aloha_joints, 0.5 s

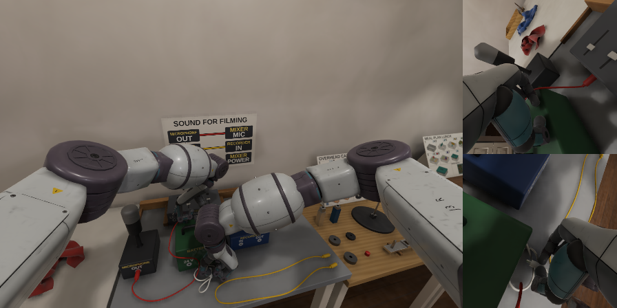R joints 113 33 -115 110 -97 74 -7, 597 -44 27, 0 50 -87, -9 -86 -50, 0, tips 25 44 134, 27 68 136, 9 55 79. L joints 116 -1 -123 53 -76 108 -47, 772 7 112, -36 0 -93, 3 -100 -1, 10, tips 24 -36 133, 26 -80 135, 8 -54 93. Torso joints 486. Base. Head -14 24. Camera 201 -21 664, 89 -21 -41, -23 -97 0
[2.030, -0.018, -2.152, 0.927, -1.321, 1.881, -0.825, 0.09, 0.024, -0.036, 0.133, 0.026, -0.080, 0.135, 0.008, -0.054, 0.093, 1.965, 0.571, -2.011, 1.925, -1.694, 1.288, -0.127, 0.00, 0.025, 0.044, 0.134, 0.027, 0.068, 0.136, 0.009, 0.055, 0.079, 0.486, 0.000, 0.000, 0.000, -0.237, 0.423]

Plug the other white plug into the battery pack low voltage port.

[2.013, -0.027, -2.155, 0.901, -1.326, 1.875, -0.839, 0.04, 0.024, -0.040, 0.131, 0.027, -0.075, 0.133, 0.009, -0.054, 0.089, 1.972, 0.582, -2.039, 1.983, -1.866, 1.259, -0.054, 0.00, 0.027, 0.059, 0.126, 0.031, 0.053, 0.126, 0.009, 0.055, 0.080, 0.485, 0.000, 0.000, 0.000, -0.236, 0.423]
